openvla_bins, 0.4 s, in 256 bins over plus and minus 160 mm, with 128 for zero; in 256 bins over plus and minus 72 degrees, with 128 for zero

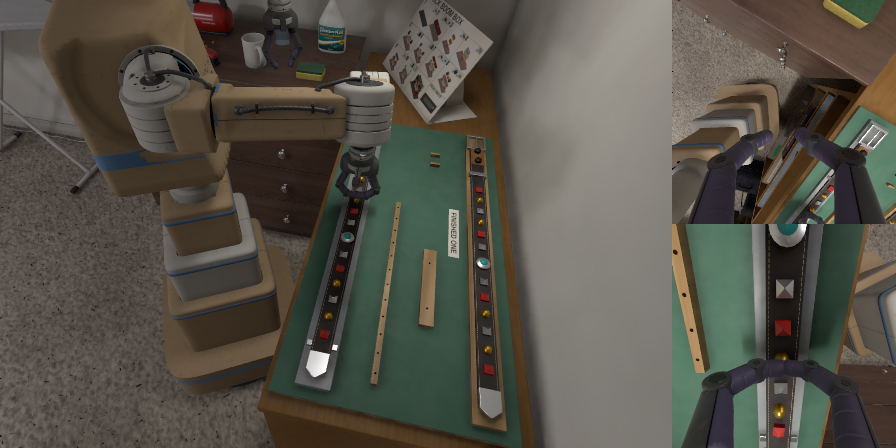R 51 -67 999, -5 65 76, -98 -18 10, 0, tips 0 -6 129, 0 4 130. L -151 -459 1099, -4 65 76, 95 -21 24, 25, tips 0 21 146, 0 -20 147. Base. Camera 757, 4 -65 -76

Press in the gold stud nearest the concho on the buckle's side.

127 137 140 128 128 128 0 128 128 128 128 128 128 127 128 127 128 128 128 50 128 128 128 128 128 128 128 128 128
